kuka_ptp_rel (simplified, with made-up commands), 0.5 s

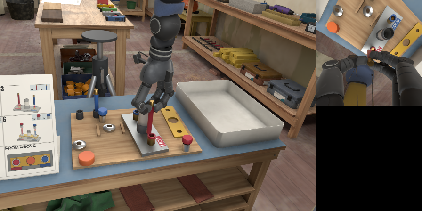R joints 105 18 -112 115 -70 -1 -96, 661 22 170, 11 -1 -99, 20 -98 3, 2, tips 0 -15 158, 15 10 160, -15 10 160. Torso joints 647. Camera 131 467 582, 65 -58 -50, -62 -78 9

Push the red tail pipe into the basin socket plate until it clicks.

PTP_REL {A1 -1.42, A2 0.59, A3 -1.45, A4 -0.93, A5 0.24, A6 -1.45, A7 -1.37}
GRIP(0.0)
